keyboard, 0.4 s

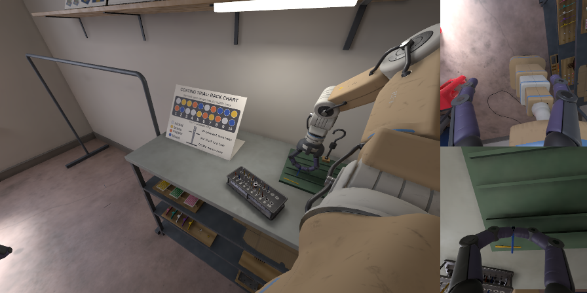R 338 478 490, -4 100 0, 80 3 -60, 0, tips 0 -9 129, 0 8 130. L -392 276 51, 0 100 0, 71 0 71, 126, tips 0 75 146, 0 -74 147. Base. Head -45 36. Camera 1334, 0 59 81, 100 0 0

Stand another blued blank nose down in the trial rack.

R> a35 r20 s37 k8 e37 j11 x1
